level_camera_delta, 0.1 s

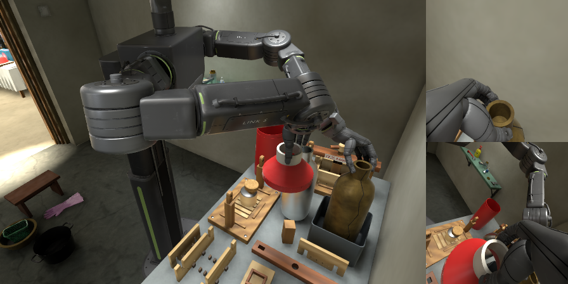R 161 357 478, 0 100 0, 26 0 96, 51, tips 13 7 105, 17 71 105, 3 72 105, -11 66 102, -24 68 92. L 380 454 519, 6 75 -65, -99 -2 -12, 36, tips 12 -15 104, 17 -63 105, 3 -64 105, -11 -59 102, -23 -59 92. Base. Camera 769, -3 56 83, 100 5 0

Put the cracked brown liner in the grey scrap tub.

R499499500500500500485t501520498i500487498m500495499r500499500 L499524500500500500485t501474493i500514497m500509498r501504499l500499500 B500500500
